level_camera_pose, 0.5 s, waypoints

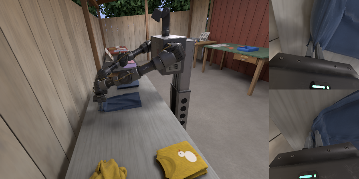R -384 638 1094, -11 99 -2, 99 11 13, 9. L -366 639 952, -10 99 -1, 99 11 13, 8. Base. Camera 680, -4 45 89, 100 9 0
R404659524489599498599511513009 L408660488490599499599511513008 B500500500

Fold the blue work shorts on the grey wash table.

R400661522491600498599509513006 L405662488491600499599509513005 B539500499
